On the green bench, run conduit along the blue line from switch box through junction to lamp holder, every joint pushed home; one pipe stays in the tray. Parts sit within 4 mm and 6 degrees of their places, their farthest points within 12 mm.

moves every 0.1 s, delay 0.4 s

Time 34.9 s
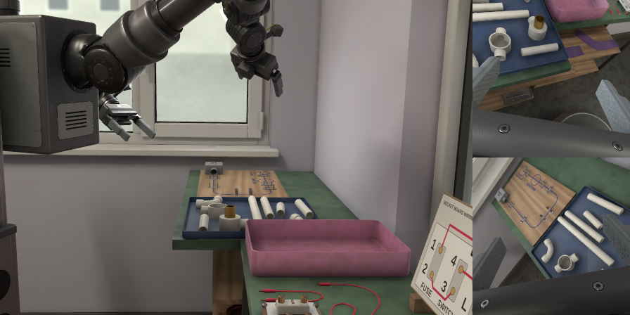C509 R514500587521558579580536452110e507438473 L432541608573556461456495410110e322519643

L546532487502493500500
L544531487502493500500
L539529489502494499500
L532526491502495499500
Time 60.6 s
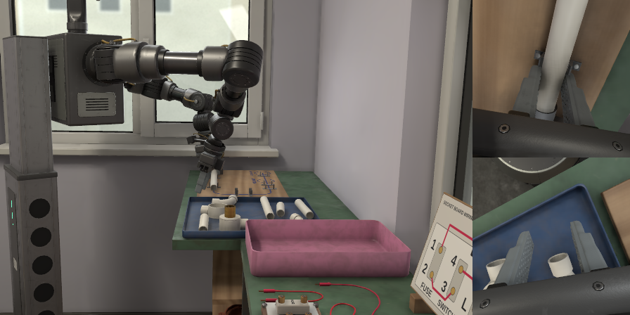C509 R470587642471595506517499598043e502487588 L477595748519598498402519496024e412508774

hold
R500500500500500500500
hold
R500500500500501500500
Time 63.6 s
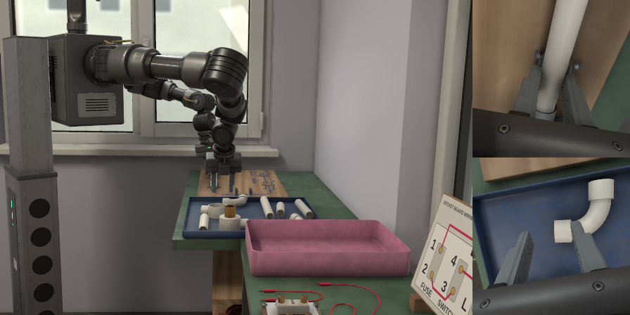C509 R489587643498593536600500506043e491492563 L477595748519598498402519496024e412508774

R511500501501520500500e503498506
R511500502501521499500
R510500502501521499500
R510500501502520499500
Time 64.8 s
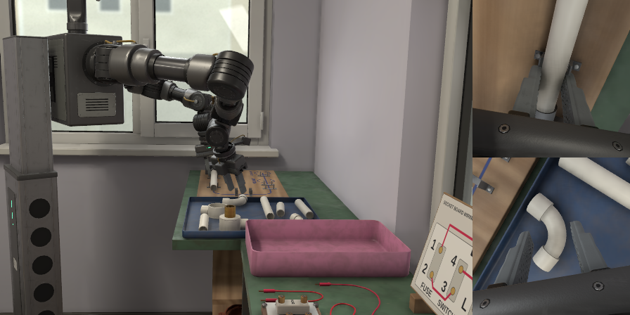C509 R501587645529591530571500429043e494494569 L477595748519598498402519496024e412508774

hold
R499503500500500501500
R499508500
R499513500
R500515499e501506502
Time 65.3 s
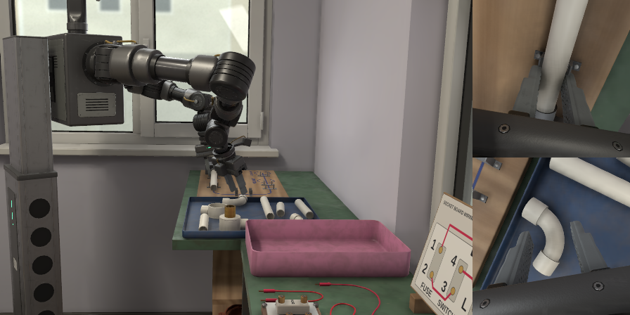C509 R502588645532590528566500425043e496495572 L477595748519598498402519496024e412508774

R500515500
R500515500
R500512499
R500509499
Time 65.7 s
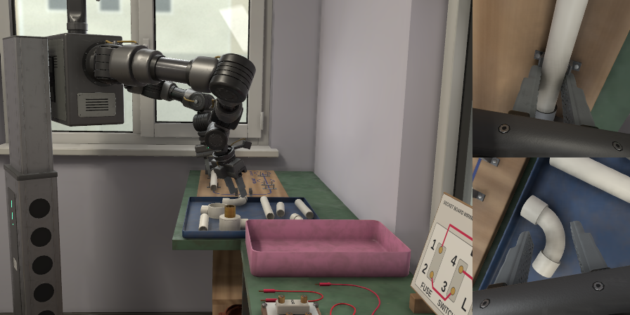C509 R501590645531591528566500425043e496496572 L477595748519598498402519496024e412508774

hold
hold
hold
R500500500500500500460
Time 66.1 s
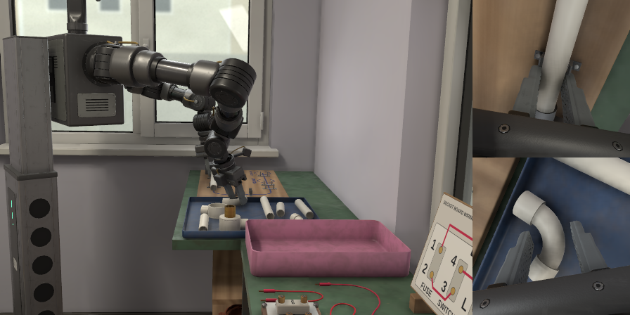C509 R501596645531591528566500425043e496499573 L477595748519598498402519496024e412508774

R500500500500500500460
R500500500500500500460
R500500500500500500469
hold
hold
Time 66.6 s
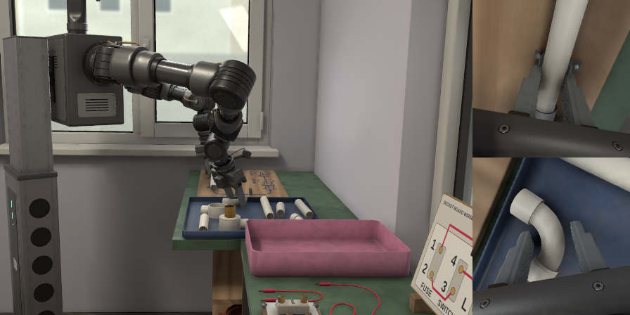C509 R501598645532591528566500425043e496500573 L477595748519598498402519496024e412508774

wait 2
R500493501
R499486501500501500500
R498481503500504500500
R497481505500508500500
R497483507500513500500
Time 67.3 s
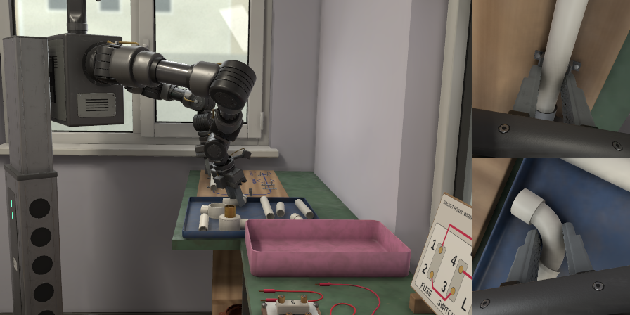C509 R501598645532591528566500425026e496500573 L477595748519598498402519496024e412508774

R496486508500517500500
R495490510499519500500e520486553
R494492512499520500500e519485564
R493495514499520500500
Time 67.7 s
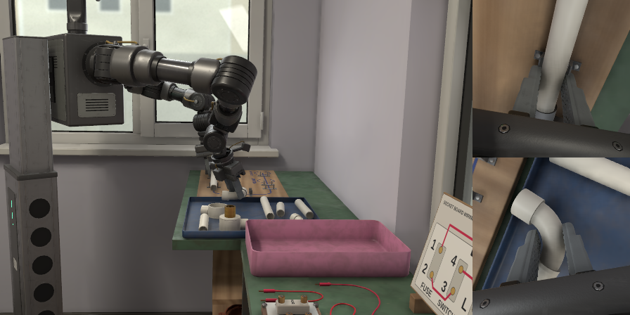C509 R501591646533591526561501421026e497497575 L477595748519598498402519496024e412508774

R493497513500520500500
R493498513500520500500
R492499514500520500500e500487566
R492501514499520500500e494484566
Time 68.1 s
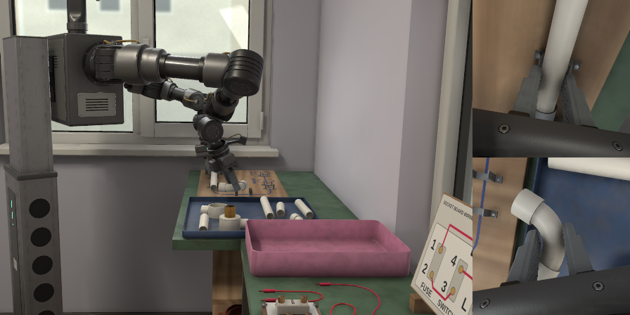C509 R498586650538591517539501408026e504492594 L477595748519598498402519496024e412508774

R492500514499520500500e491483562
R491500513500521500500e488485555
R492500513500520500500e488491545
R492500513500520500500e489496535
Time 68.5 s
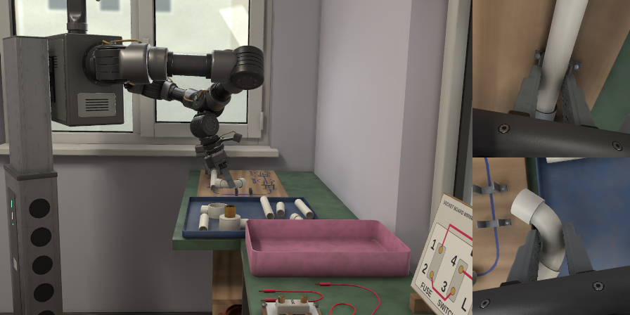C509 R495585656542591506513501401026e505488620 L477595748519598498402518496024e412508774

R491501514500520501500e488496532
R490501514500520501500e486490533
R491500514500520500500
R491501514500519500500
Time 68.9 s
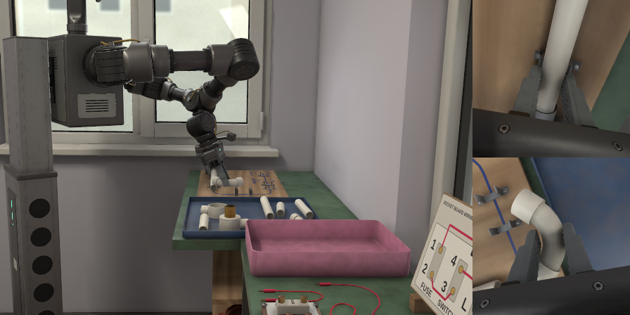C509 R492585662542590492481500402026e500482646 L477595748519598497402518496024e412508774

R490502513500519500500
R492502512500517500500
R493502510500514500500
R494503508501510500500
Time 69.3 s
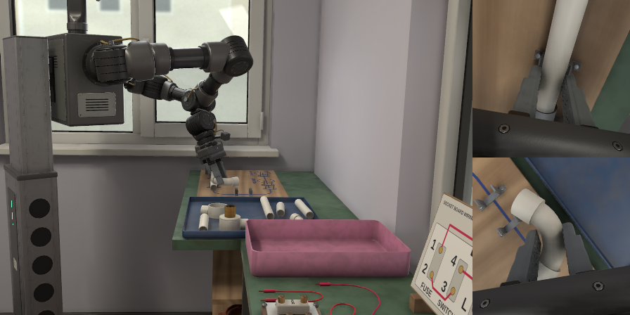C509 R488585668538591482457500410026e495479655 L477595747519598498402519496024e412508774

R496503506501506500500
R498503503500503500500
hold
R500500500
